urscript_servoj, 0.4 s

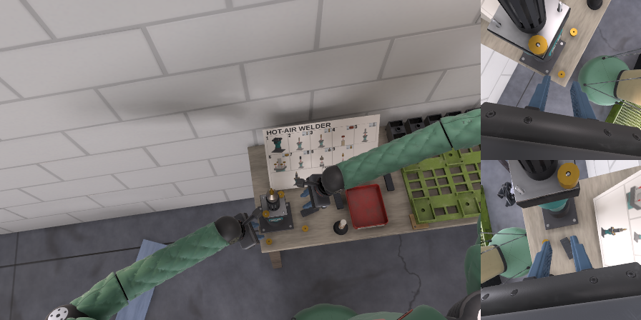R joints 82 44 -120 120 61 -38 7, 583 -75 174, 8 42 -90, 98 -18 0, 31. L joints 66 55 -101 126 64 -50 -11, 534 121 192, 4 -42 -91, -100 -7 -1, 34. Torso joints 890. Camera 209 124 1621, 39 -2 -92, -32 -94 -11
servoj([1.4359, 0.7685, -2.0951, 2.0972, 1.0721, -0.6641, 0.1152]) # right
rq_move(182) # right
servoj([1.1578, 0.9609, -1.7678, 2.2065, 1.1159, -0.8672, -0.1950]) # left
rq_move(176) # left
set_torso([0.890])

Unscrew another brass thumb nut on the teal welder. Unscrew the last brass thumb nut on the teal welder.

servoj([1.5837, 0.6701, -2.1031, 1.9991, 1.5431, -0.6843, -0.4397]) # right
servoj([1.2096, 0.9189, -1.7184, 2.1978, 1.1625, -0.9207, -0.1103]) # left
